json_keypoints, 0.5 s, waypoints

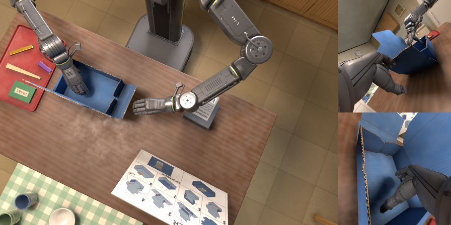R 518 -108 51, 0 0 -100, 69 72 0, 81, tips 13 -10 103, 18 89 104, 3 90 105, -11 90 102, -23 86 87. L 512 189 107, 27 -51 -82, -38 72 -58, 63, tips 13 -2 105, 18 -77 105, 3 -77 105, -11 -78 102, -23 -79 90. Base. Camera 607 341 1047, -12 -5 -99, -41 91 1
{"right": {"points": [518.6, -107.8, 171.1, 483.5, -144.4, 51.3, 553.0, -71.7, 50.9], "thumb": [12.8, -10.3, 103.3], "index": [17.6, 88.8, 104.3], "middle": [3.1, 89.5, 105.2], "ring": [-10.9, 90.1, 102.4], "little": [-23.2, 86.3, 86.6]}, "left": {"points": [480.0, 250.1, 205.5, 496.2, 218.5, 83.6, 527.6, 158.8, 131.3], "thumb": [12.7, -1.8, 104.7], "index": [17.7, -76.9, 105.4], "middle": [3.3, -77.2, 105.1], "ring": [-10.7, -78.2, 101.9], "little": [-23.2, -79.2, 90.2]}, "base": [0.0, 0.0, 0.000]}

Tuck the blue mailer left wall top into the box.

{"right": {"points": [515.2, -109.7, 125.4, 480.1, -146.3, 5.5, 550.0, -73.9, 5.2], "thumb": [12.7, -9.9, 103.4], "index": [17.6, 88.8, 104.5], "middle": [3.1, 89.7, 105.2], "ring": [-10.9, 89.5, 102.5], "little": [-23.6, 87.1, 86.2]}, "left": {"points": [478.0, 249.9, 201.9, 495.4, 217.2, 80.5, 526.2, 157.6, 129.2], "thumb": [12.8, -1.6, 104.7], "index": [17.6, -76.5, 105.3], "middle": [3.3, -76.8, 105.1], "ring": [-10.7, -78.1, 101.9], "little": [-23.2, -79.2, 90.3]}}
